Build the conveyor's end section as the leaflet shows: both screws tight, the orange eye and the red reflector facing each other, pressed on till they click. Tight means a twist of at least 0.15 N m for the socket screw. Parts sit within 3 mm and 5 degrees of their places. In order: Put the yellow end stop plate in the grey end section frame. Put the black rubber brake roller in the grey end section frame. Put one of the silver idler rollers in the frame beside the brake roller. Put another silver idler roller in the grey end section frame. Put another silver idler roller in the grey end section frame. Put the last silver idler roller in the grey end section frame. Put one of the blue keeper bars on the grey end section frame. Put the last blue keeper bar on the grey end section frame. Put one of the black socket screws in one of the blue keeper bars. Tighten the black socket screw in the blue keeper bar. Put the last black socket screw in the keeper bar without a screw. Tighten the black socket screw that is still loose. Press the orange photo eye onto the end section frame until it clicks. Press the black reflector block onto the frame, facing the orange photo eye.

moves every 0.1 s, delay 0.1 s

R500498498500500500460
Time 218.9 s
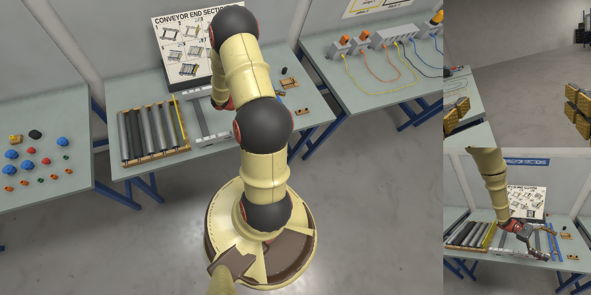C564 R569682382599507488487513402132e508579355

R492499500502502503460
R480499503505504508460
R464499508509507514500
R450500511512511519460
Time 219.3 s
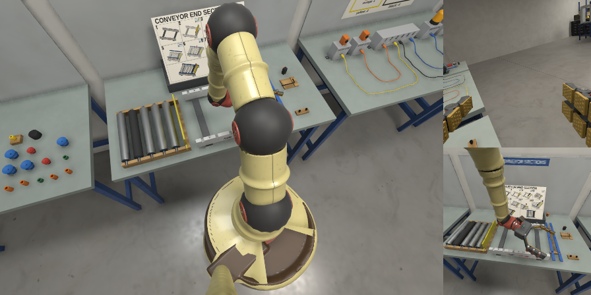C564 R563682383598515485482516403124e507577354

R442500513515513522460
R439500515516513524460
R439500515517513524460
R440501515517513524460
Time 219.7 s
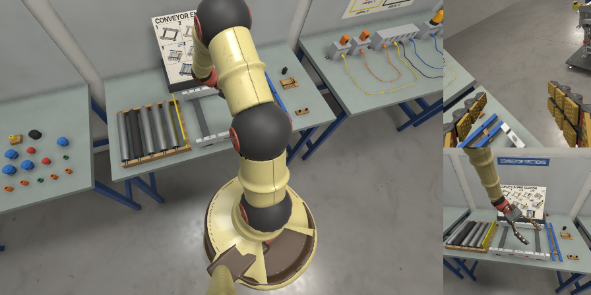C564 R539683389584548475459527413088e503567347

R440501515518512524460
R439500515518512524462
R438500515519512523500
R438500516519511523500
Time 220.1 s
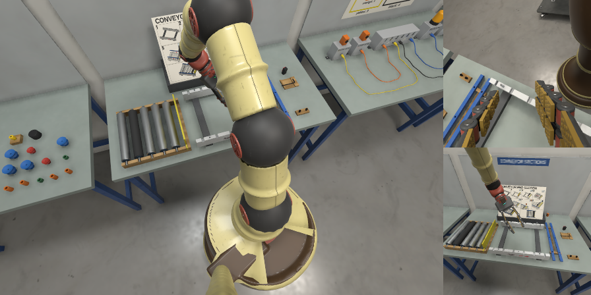C564 R513684396559578479436531430052e502559340

R439500516519511523500
R439500516519510522500
R439500515519510522500
R439500515519509521500
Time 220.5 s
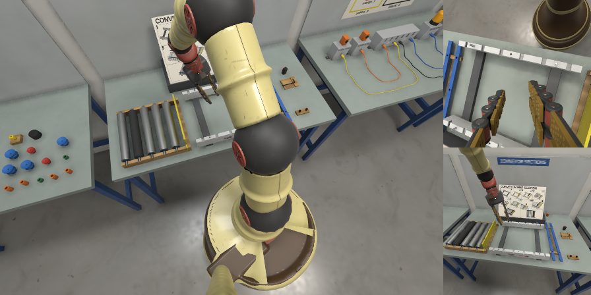C564 R488685403531595497418525449037e501553332

R439499516519508521500
R439499516519507521500
R443499515518506520500
R449499513516505517500
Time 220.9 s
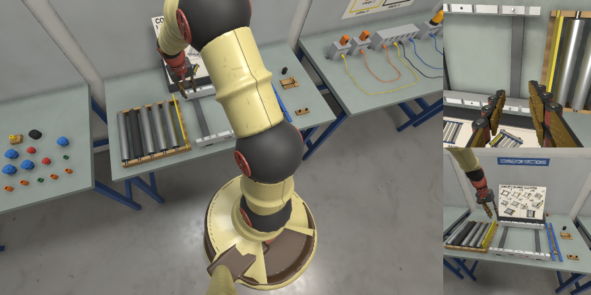C564 R462685411505598521408512464037e500551326

R460499510512504514500
R471499508509503511500
R484499504506501507500
hold
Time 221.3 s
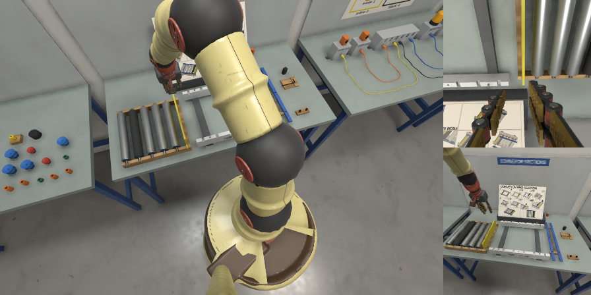C564 R446685416489592538405501470037e497552323

R500498499
R502498500500500501500
hold
hold
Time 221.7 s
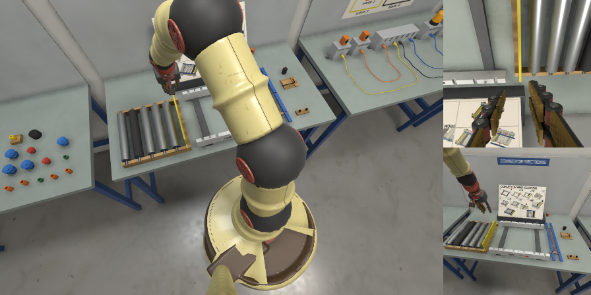C564 R445685416488592538405500470037e497552323

R501501499
R501506499e497510504
R501513499e497517504
R501520499e496523505
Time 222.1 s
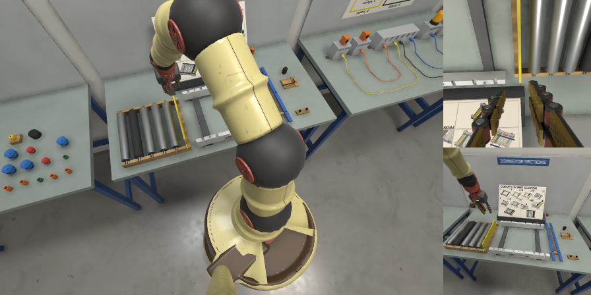C564 R445686416488592538405500470037e497551324

R501521499e496524505
R501520499e497523504
R501518499e497522504
R501516499e497521504
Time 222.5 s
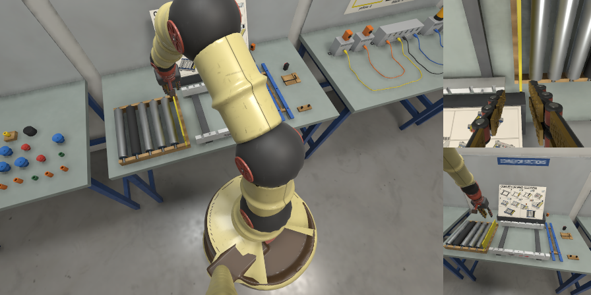C564 R445687416488592538405500470037e496552324

R502515499e497520504
R501515500e497520504
R501515500e497520504
R501516499e497520503
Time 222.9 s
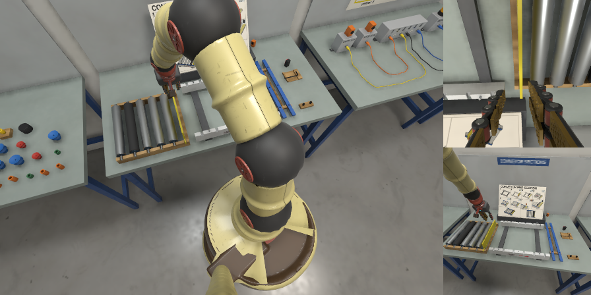C564 R445688416488592538405500470037e496552324

R501515499e498520503
R501515499e498520503
R501515499e498520503
R502515499e498520503
